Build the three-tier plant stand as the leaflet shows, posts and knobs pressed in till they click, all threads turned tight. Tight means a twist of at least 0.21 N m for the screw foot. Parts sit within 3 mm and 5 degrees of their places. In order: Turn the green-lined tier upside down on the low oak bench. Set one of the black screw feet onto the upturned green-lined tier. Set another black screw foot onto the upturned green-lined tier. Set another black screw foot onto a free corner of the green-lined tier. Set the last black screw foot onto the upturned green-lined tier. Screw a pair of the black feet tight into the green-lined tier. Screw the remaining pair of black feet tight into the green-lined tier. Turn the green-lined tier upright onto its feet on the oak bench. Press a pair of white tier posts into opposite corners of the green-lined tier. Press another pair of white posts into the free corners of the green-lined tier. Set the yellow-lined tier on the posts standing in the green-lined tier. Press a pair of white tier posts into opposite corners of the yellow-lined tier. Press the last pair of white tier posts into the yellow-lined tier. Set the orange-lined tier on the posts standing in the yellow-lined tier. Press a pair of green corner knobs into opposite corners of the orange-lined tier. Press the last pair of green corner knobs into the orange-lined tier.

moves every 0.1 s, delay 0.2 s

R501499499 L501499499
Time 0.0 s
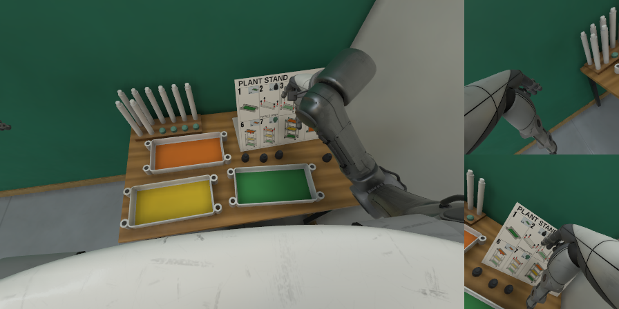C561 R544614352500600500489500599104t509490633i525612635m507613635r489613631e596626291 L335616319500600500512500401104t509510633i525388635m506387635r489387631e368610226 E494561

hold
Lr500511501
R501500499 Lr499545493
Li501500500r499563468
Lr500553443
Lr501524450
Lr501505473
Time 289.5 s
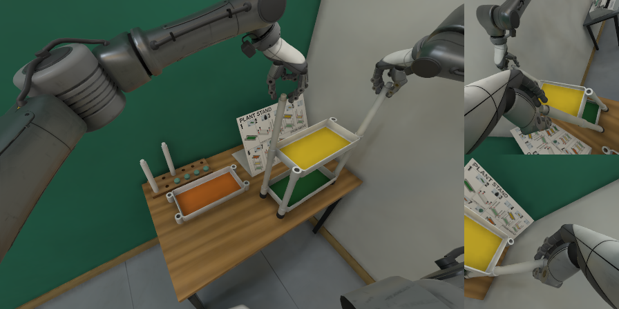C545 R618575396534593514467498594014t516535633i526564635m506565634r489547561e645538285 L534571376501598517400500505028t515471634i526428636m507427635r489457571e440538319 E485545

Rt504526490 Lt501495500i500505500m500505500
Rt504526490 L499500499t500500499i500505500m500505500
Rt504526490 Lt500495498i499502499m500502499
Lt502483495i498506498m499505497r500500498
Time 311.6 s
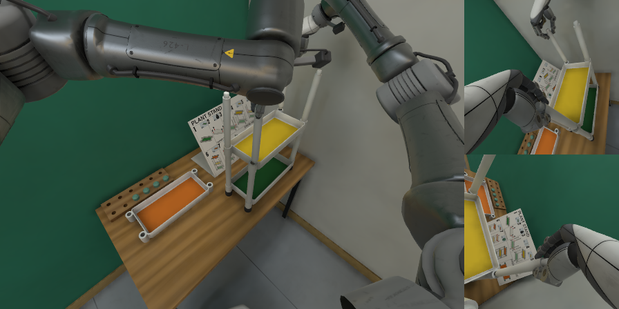C545 R550569438505596529402500517014t516535634i526566635m507565635r489547560e592550343 L516569358498600502505502400014t516465634i526434635m508437635r489454560e429520314 E485545

R499504498t498526490 L499504498t496476491
R499504498t498526490 L499505498t496476491
Rt498526490 Lt496476491
Rt498526490 Lt496476491
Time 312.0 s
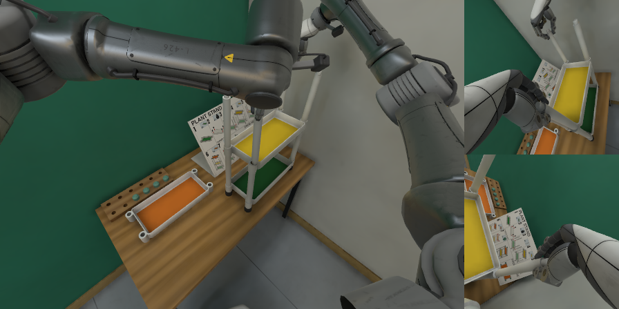C545 R550571439505596529402500517014t516535634i526566635m507565635r489547560e593551343 L516570359498600502505502400013t516465634i526434635m507437635r489454560e429520314 E485545

Rt498526490 Lt496476491
Rt497526490 Lt496476491
Rt497526490 L499503499t496476491
Rt497526490 L499498499t496476491
Rt497526490 L500493498t496476491
Rt497526490 L500492498t496476491
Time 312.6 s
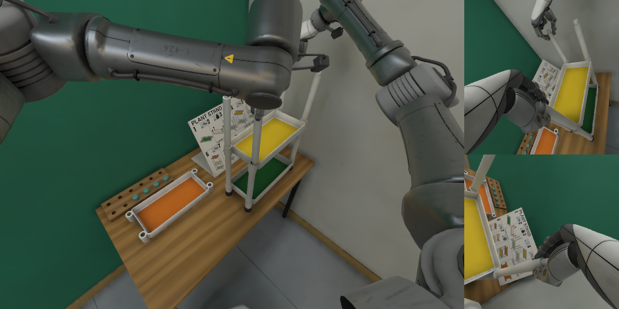C545 R550571439505596529402500517014t516535634i526566635m507565635r489547560e593551343 L516570359498600502505502400014t516466634i526434635m508437635r489454560e429520314 E485545

Rt497526490 Lt496476491
Rt497526490 Lt496476491
Rt497526490 Lt496476491
Rt497526490 Lt496476491
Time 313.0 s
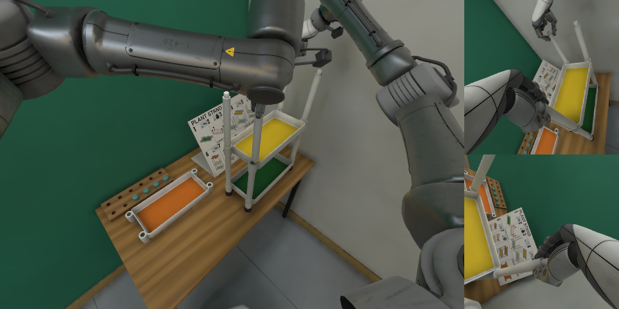C545 R550571439505596529402500517014t516535634i526566635m507565635r489547560e593551343 L516568358498600502505502400014t516466634i526434635m508437635r489454560e429519314 E485545

Rt497526490 Lt496476491
Rt497525490 L499499499t496476491
Rt497525490 L498499499t496476491
Rt497525490 Lt496476491
Rt497526490 Lt496476491
Rt497526491i498485495m499488495 Lt496476491
Rt497526491 Lt496476491
